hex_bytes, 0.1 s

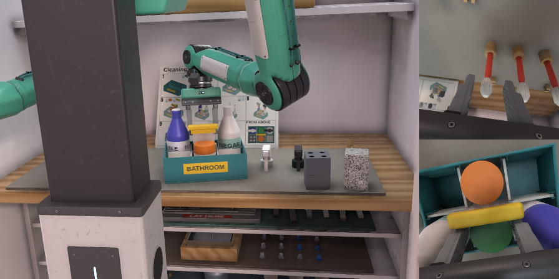R -36 358 1347, 1 98 -22, -100 0 -4, 58. L -331 343 1430, 9 90 42, -98 1 21, 40. Base. Camera 1287, -1 28 96, 100 5 0

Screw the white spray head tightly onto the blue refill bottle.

80080080080280A801876800800800800800800A3A800800800
